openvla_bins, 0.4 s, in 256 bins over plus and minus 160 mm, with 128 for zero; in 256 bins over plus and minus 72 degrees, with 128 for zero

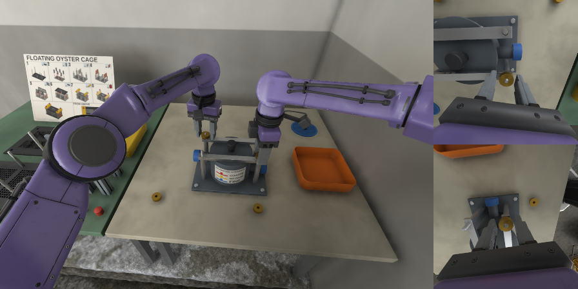R 131 31 576, 0 73 68, 1 68 -73, 40. L -36 -36 649, 1 74 68, -96 -19 22, 40. Base. Camera 555, 0 -74 -68

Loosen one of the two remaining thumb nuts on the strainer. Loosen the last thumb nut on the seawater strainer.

128 128 128 128 195 189 109 128 128 128 129 195 189 109 128 128 128
